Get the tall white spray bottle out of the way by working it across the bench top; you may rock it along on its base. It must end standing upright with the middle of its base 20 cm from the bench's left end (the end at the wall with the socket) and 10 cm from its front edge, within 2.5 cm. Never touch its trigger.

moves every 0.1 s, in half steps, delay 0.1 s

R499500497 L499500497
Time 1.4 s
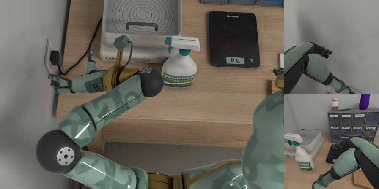C567 R592714345426566513517500598081t513490603i518589604m503590605e661689279 L468685345454551572581490558080t513510603i518411604m503411605e470656290

L501504503500502500500
L504512511500508500500
R501500498 L507524523500514500500
L510534534500520500500
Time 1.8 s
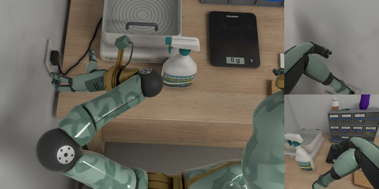C567 R592714345426566513517501598081t513490603i518589604m503590605e661689279 L469688348458551575584490554080t513510603i518411604m503411605e470656291

L515544543502528501500
L518552546503534499500
L517554544503536499500
L516554541503536499500
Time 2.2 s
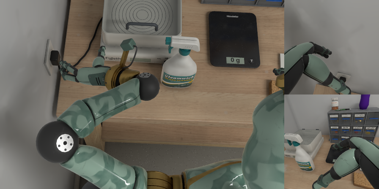C567 R592714345426566513517501598081t513490603i518589604m503590605e661689279 L473699359477550583594490532080t513510603i518411604m503411605e468661296

L519554535502536501500
L518552531502534501500
L518552527503534499500
L517552524503536499500
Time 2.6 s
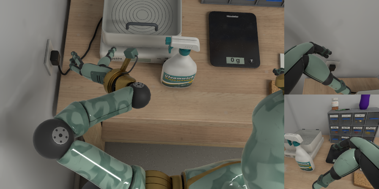C567 R592714345426566513517501598081t513490603i518589604m503590605e661689279 L478711367500549587599490506080t513510603i518411604m503411605e465667298

L519552520504536502500
L518552518504536502500
L517550515503536499500
L518546513504534500500
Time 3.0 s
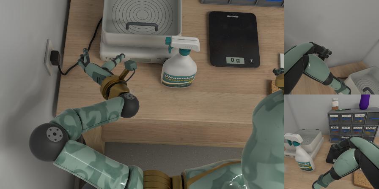C567 R592714345426566513517501598081t513490603i518589604m503590605e661689279 L483722372523547585597491478080t513510603i518411604m503411605e461675298

L520544509504534502500
L521546508504536502500
L521544508504536502500
L522542506504534502500
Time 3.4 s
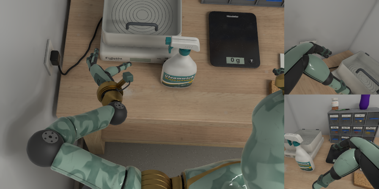C567 R592714345426566513517501598081t513490603i518589604m503590605e661689279 L489733374545545577588493453080t513510603i518411604m503411605e459682297

L522540504504534502500
L522540504504536502500
L525538503504536502500
L525538503504534502500
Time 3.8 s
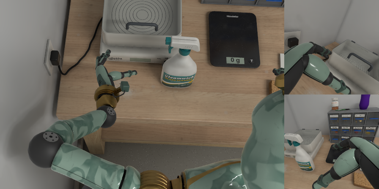C567 R592714345426566513517501598081t513490603i518589604m503590605e661689279 L494742375564544564572496431080t513510603i518411604m503411605e459688299

L525536503503534504500
L527534504501536503500
L529532505501536503500
L527532504503534504500
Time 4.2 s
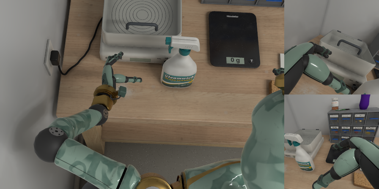C567 R592714345426566513517501598081t513490603i518589604m503590605e661689279 L500750376577544545551498414080t513510603i518411604m503411605e461693303

L528530507503534504500
L530528508501536503500
L530526508501534503500
L530524508501530503500
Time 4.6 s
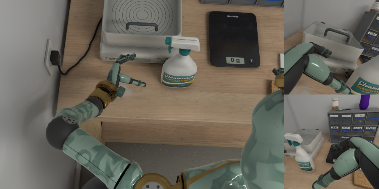C567 R592714345426566513517501598081t513490603i518589604m503590605e661689279 L507757377586546524527500404080t513510603i518411604m503411605e466696312

L525518508502526501500
L520512505500520500500
L516508503499514502500
L511506501499510502500
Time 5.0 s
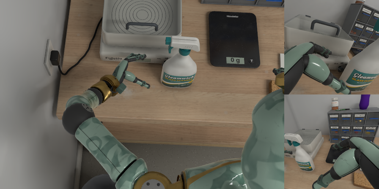C567 R592714345426566513517501598081t513490603i518589604m503590605e661690279 L511761379588547510511500401080t513510603i518411604m503411605e473699319

L506502501500506500500
hold
hold
hold
hold
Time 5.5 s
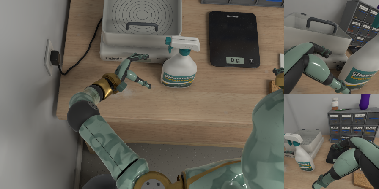C567 R592714345426566513517501598081t513490603i518589604m503590605e661690279 L512761379588547507508500400080t513510603i518411604m503411605e474700320

hold
L500498496
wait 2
L501500498
L512502499
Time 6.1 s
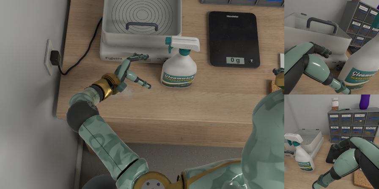C567 R592714345426566513517501598081t513490603i518589604m503590605e661690279 L512761379588547507508500400080t513510603i518411604m503411605e474699320

L524506500500502500500
L539510503
L548510505502502501500
L556510504e519518511
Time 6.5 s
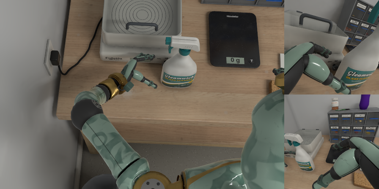C567 R592714345426566513517501598081t513490603i518589604m503590605e661689279 L520763380588547506507500400080t513510603i518411604m503411605e477701322

L556510503500502500500t500496501i500504501m500504500
L549508499m500505500
L542504500t500496501i500505501m500505500
L531504499t500496501i500502501m500501500
